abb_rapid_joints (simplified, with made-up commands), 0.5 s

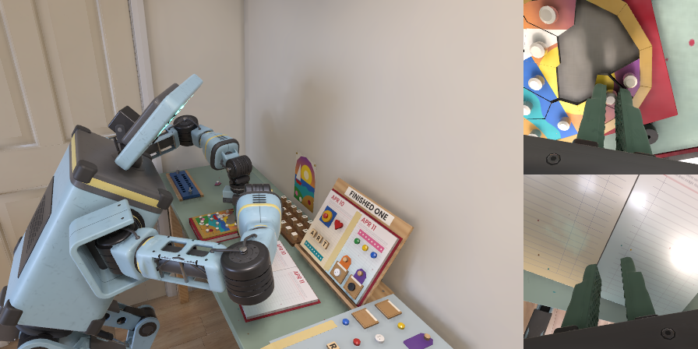R joints 137 55 -97 123 -81 89 -144, 438 -236 82, 1 0 -100, 51 -86 0, 21. L joints 137 19 -105 98 -78 78 -48, 496 45 46, 0 0 -100, 83 -56 0, 11. Torso joints 308. Base. Camera 63 -1037 769, 39 82 -42, 90 -43 1
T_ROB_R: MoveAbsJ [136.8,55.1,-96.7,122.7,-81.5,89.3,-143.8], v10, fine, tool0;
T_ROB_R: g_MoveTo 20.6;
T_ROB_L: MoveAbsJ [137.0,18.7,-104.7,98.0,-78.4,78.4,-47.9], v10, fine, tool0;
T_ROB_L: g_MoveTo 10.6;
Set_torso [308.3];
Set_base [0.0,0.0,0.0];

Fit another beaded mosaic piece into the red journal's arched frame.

T_ROB_L: MoveAbsJ [136.7,18.5,-104.7,97.9,-78.8,77.9,-47.7], v10, fine, tool0;
T_ROB_L: g_MoveTo 25.6;
